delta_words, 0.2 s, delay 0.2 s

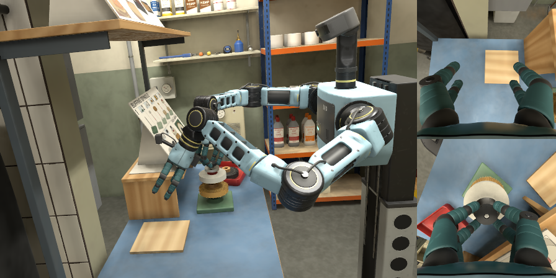R -30 433 1119, 0 100 0, -80 0 -59, 21, tips 19 -18 130, 19 19 130, -19 19 130, -19 -19 130. L -161 379 841, -57 82 3, 5 0 100, 90, tips 19 53 131, 19 -53 131, -19 -53 131, -19 53 132. Base. Camera 611, -3 29 96, 100 9 0

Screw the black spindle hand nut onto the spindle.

R up 1 away 1 ccw 1 close 20t500520491i500467482m500468483r500533483 L right 0 open 1t500500500i500500500m500500500r500500500
